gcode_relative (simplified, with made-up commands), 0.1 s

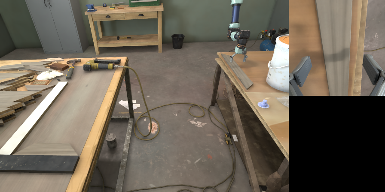R 415 -45 72, 0 0 -100, -1 -100 0, 96. Base. Camera 1955 -727 779, -82 -8 -56, -5 100 -6

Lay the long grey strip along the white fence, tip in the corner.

G91 G1 X-0.3 Y0.2 Z-9.1
